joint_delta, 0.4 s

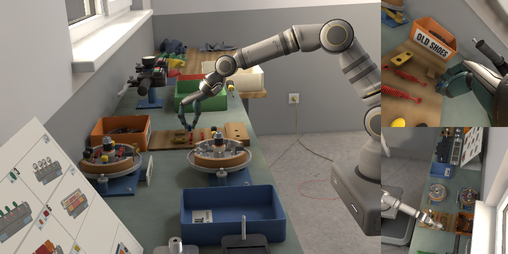R joints 45 30 31 85 -7 29 0, 598 -165 28, 9 12 -99, 96 -27 5, 6, tips 13 29 105, 20 47 106, 6 48 105. Torso joints 411. Base. Camera 569 1071 463, 2 -94 -34, -100 0 -5

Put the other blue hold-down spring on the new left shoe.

R495483501494503519509494t501509497i499496499m499496499
